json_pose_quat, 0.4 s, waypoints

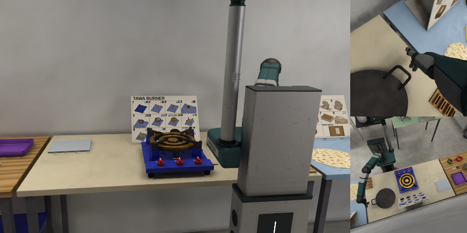R 636 -277 948, -5 60 -80, 7 -80 -60, 0, tips 64 96 80, 23 81 105, 5 85 111. Base. Camera -1070 516 1464, 96 -14 -26, -14 -99 3
{"arm": {"position": [0.636, -0.277, 0.948], "rotation": [0.317, -0.947, -0.041, 0.014], "gripper": 0.000, "thumb": [0.064, 0.096, 0.080], "index": [0.023, 0.081, 0.105], "middle": [0.005, 0.085, 0.111]}, "base": [0.000, 0.000, 0.000]}

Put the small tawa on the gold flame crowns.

{"arm": {"position": [0.636, -0.277, 0.898], "thumb": [0.065, 0.096, 0.080], "index": [0.023, 0.080, 0.105], "middle": [0.005, 0.084, 0.111]}}
